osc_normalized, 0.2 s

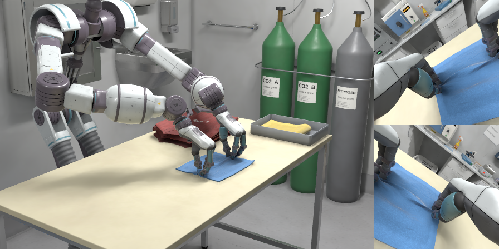R 838 -186 23, 2 0 -100, 100 -1 2, 1, tips 21 43 155, 30 63 155, 5 66 156. L 843 14 24, 1 0 -100, -100 0 -1, 1, tips 22 -43 154, 29 -65 155, 5 -63 154. Base. Camera 1875 -1728 764, -56 78 -29, 81 58 0

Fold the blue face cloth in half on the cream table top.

[0.000, 0.000, 0.000, 0.000, 0.000, 0.000, 1.00, 0.001, 0.007, -0.005, 0.001, -0.007, 0.000, 0.001, -0.006, -0.004, 0.000, 0.006, -0.001, 0.000, 0.000, 0.000, 1.00, 0.000, 0.000, 0.000, 0.000, 0.000, 0.000, 0.000, 0.000, 0.000, 0.000, 0.000, 0.000]
